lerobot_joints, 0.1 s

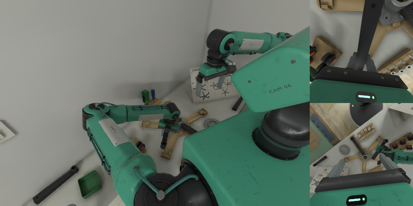R joints 109 42 -76 128 -62 102 -89, 381 -143 468, 0 -1 -100, 0 100 -1, 110. L joints 86 16 -110 107 74 -79 57, 484 22 120, 9 13 -99, -60 -78 -16, 29. Torso joints 687. Base. Camera -2 282 852, 70 -29 -65, -42 -90 -5
{"right_j1.pos": 109.0, "right_j2.pos": 41.7, "right_j3.pos": -75.6, "right_j4.pos": 127.6, "right_j5.pos": -61.9, "right_j6.pos": 102.2, "right_j7.pos": -89.2, "right_grip.pos": 100, "left_j1.pos": 85.8, "left_j2.pos": 16.4, "left_j3.pos": -110.1, "left_j4.pos": 106.7, "left_j5.pos": 74.1, "left_j6.pos": -78.8, "left_j7.pos": 57.0, "left_grip.pos": 26, "t1.pos": 687.3, "forward.pos": 0.0, "left.pos": 0.0, "turn_left.pos": 0.0}

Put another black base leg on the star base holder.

{"right_j1.pos": 109.1, "right_j2.pos": 41.5, "right_j3.pos": -75.6, "right_j4.pos": 127.5, "right_j5.pos": -61.7, "right_j6.pos": 102.3, "right_j7.pos": -89.2, "right_grip.pos": 100, "left_j1.pos": 83.4, "left_j2.pos": 12.1, "left_j3.pos": -112.9, "left_j4.pos": 104.9, "left_j5.pos": 69.7, "left_j6.pos": -76.2, "left_j7.pos": 51.6, "left_grip.pos": 0, "t1.pos": 685.8, "forward.pos": 0.1, "left.pos": 0.2, "turn_left.pos": 0.0}
